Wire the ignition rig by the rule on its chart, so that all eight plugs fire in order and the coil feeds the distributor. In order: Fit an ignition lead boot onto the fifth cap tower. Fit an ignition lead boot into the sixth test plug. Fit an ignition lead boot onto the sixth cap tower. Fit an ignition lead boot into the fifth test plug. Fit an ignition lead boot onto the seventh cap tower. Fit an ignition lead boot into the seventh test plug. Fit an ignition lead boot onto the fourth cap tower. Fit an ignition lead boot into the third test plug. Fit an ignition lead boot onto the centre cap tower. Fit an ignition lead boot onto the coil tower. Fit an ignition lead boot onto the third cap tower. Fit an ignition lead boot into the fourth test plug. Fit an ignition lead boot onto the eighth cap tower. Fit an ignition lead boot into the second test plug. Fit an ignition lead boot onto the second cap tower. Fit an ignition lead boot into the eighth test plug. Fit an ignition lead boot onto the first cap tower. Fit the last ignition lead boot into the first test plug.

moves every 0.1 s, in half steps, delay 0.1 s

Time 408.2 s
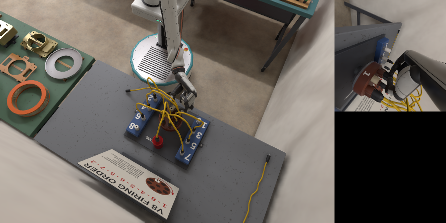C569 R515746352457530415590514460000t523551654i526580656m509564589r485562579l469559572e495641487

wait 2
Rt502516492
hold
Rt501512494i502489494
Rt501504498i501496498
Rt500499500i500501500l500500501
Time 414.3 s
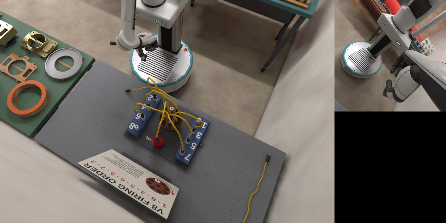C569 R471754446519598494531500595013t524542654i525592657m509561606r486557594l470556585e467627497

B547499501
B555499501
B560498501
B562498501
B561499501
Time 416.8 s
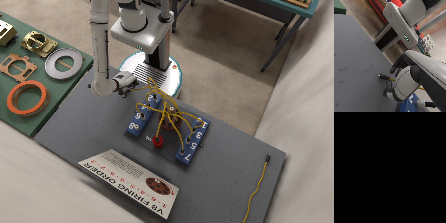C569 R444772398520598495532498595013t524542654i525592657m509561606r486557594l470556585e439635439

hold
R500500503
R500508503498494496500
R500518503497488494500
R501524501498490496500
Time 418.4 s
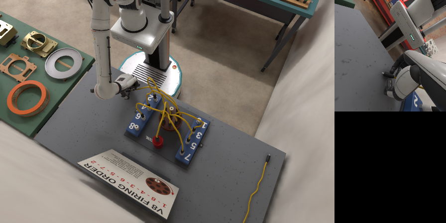C569 R445779398523597496524499597007t524546654i525588657m509561605r486557594l470556585e439639435

Rt500502500i501494499
Rt500503500i501494500
Rt500501499i500498499
Rt501507496i501493496m500501497r500500497l500500497
Rt502513493i502488492m500499495r500500496
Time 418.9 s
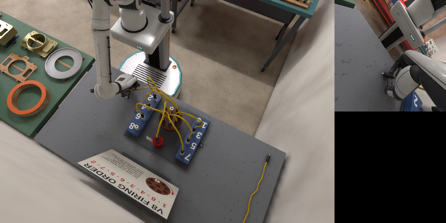C569 R445779398523597496524499597003t524548655i526582657m509561605r486557594l470556585e439639435

Rt502515493i503486492m500500495r500500496l501500496
Rt502515494i503486493m500500495r500500496l501501496
Rm500500495r500500496
Rm500500496r500501496l501501497
Rm500500496r500501496l500501497
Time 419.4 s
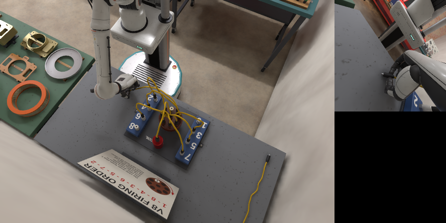C569 R445779398523597496524499597000t524550653i527580655m509562598r486557587l470557579e439639435

R500496503m500500496r500501496l500501497
R503486503m500500496r500501496l500501497
R506472500499500499500m500501496r500501497l500501497
R507452495497500497500
R505434491498502493500t503515493m500502498r499502498l500501498
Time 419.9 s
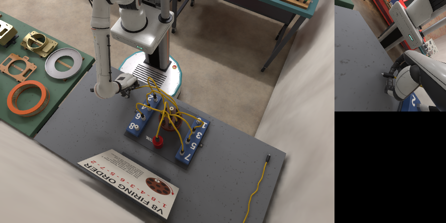C569 R446775397523597495524499597000t524550654i527580656m509562590r486559581l469559574e439636438

R496414480496504483500
R484398470492506473500
R477388463490508469500
R477388460489508468500
R481394450490508466500
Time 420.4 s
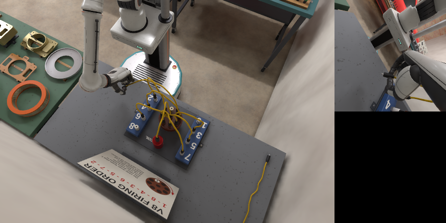C569 R445751390539591488528501596001t524550654i527581656m509564589r485560580l469560572e436630446

R482400437490506466500
R486418420489506468500
R491434403490508469500
R495446393492508471500
R498456390489506471500
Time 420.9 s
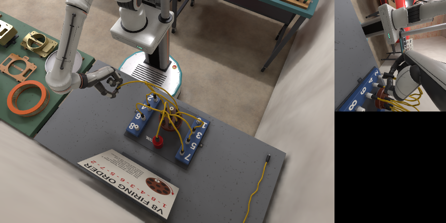C569 R443724366563574476536500593001t524550654i527581656m509564589r485560580l469560572e426639438

R505478394489506474500
R512502400490506478500
R526542421491506483500
R539584446
R541594464496504496500
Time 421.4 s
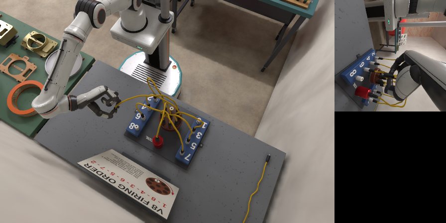C569 R447725340574560470539499592001t524550654i527581656m509564589r485560580l469560572e423663423

R540588474
R536570481t504515493r500501499
R533558484
R528538487
R521524492
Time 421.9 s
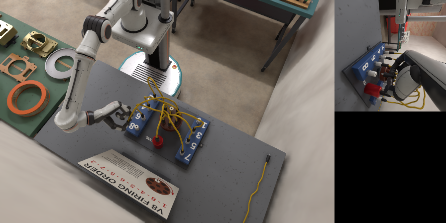C569 R457744334575558469539499592001t524550654i527581656m509564589r486561579l469560572e426673418

R511510497
R503504500
hold
hold
R507502504
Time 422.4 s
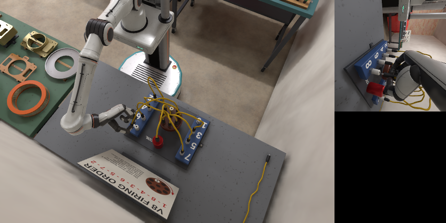C569 R460748333574559468540499592001t524550654i527581656m509564589r486561579l469560572e427675417

R517508505
R520514505
R516516506
R513512506
R514506505
